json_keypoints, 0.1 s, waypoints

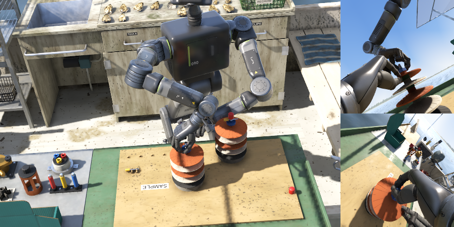R 495 -264 205, 1 -2 -100, -20 -98 1, 0, tips 29 47 116, 23 55 122, 8 62 124, -10 42 56, -22 42 51. L 436 -220 172, 81 -55 -20, -17 11 -98, 0, tips 15 -39 124, 17 -52 125, 7 -45 63, -10 -43 56, -22 -42 51. Base. Camera 1807 -694 1538, -74 22 -64, 34 94 -8
{"right": {"points": [493.0, -262.0, 324.6, 496.6, -254.1, 204.5, 492.6, -273.6, 204.8], "thumb": [28.8, 47.4, 116.1], "index": [22.6, 54.6, 122.4], "middle": [7.6, 62.2, 123.7], "ring": [-10.4, 42.5, 56.1], "little": [-21.9, 41.7, 51.1]}, "left": {"points": [338.2, -154.7, 196.7, 434.0, -219.0, 162.4, 437.4, -221.3, 181.9], "thumb": [15.4, -39.0, 123.8], "index": [16.7, -51.7, 124.6], "middle": [6.6, -44.8, 62.9], "ring": [-10.5, -42.6, 55.8], "little": [-21.9, -41.6, 51.1]}, "base": [0.0, 0.0, 0.000]}

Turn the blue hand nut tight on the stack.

{"right": {"points": [490.9, -259.0, 325.0, 493.1, -249.4, 205.0, 489.3, -269.0, 205.0], "thumb": [19.8, 58.4, 112.1], "index": [20.6, 42.6, 118.4], "middle": [5.6, 44.2, 116.7], "ring": [-10.6, 42.8, 55.8], "little": [-21.1, 40.8, 52.0]}, "left": {"points": [340.7, -157.3, 196.0, 436.2, -221.3, 160.0, 439.9, -223.9, 180.3], "thumb": [20.3, -71.1, 107.0], "index": [23.6, -19.2, 103.8], "middle": [6.6, -44.8, 62.8], "ring": [-9.8, -42.2, 56.2], "little": [-21.3, -40.6, 51.8]}, "base": [0.0, 0.1, 0.000]}
